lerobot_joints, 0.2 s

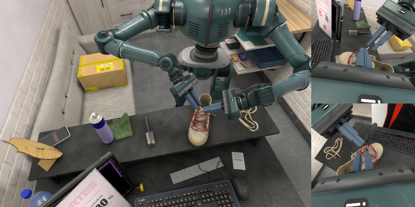R joints 87 45 -94 123 -121 43 36, 454 -18 144, 44 61 -66, 81 -58 0, 11. L joints 54 40 -56 101 -75 53 -44, 479 22 146, 8 -88 -46, -100 -9 1, 0. Torso joints 489. Base. Camera 951 -30 785, -59 -19 -79, -20 98 -9
{"right_j1.pos": 87.2, "right_j2.pos": 45.1, "right_j3.pos": -93.9, "right_j4.pos": 123.0, "right_j5.pos": -121.3, "right_j6.pos": 42.8, "right_j7.pos": 36.2, "right_grip.pos": 10, "left_j1.pos": 54.5, "left_j2.pos": 40.5, "left_j3.pos": -55.5, "left_j4.pos": 100.9, "left_j5.pos": -74.7, "left_j6.pos": 53.2, "left_j7.pos": -44.3, "left_grip.pos": 0, "t1.pos": 489.0, "forward.pos": 0.0, "left.pos": 0.0, "turn_left.pos": 0.0}

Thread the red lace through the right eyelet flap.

{"right_j1.pos": 88.2, "right_j2.pos": 42.8, "right_j3.pos": -93.7, "right_j4.pos": 122.4, "right_j5.pos": -122.7, "right_j6.pos": 45.2, "right_j7.pos": 40.0, "right_grip.pos": 10, "left_j1.pos": 55.0, "left_j2.pos": 40.6, "left_j3.pos": -55.4, "left_j4.pos": 101.3, "left_j5.pos": -74.6, "left_j6.pos": 53.5, "left_j7.pos": -43.5, "left_grip.pos": 0, "t1.pos": 483.5, "forward.pos": 0.0, "left.pos": 0.0, "turn_left.pos": 0.0}
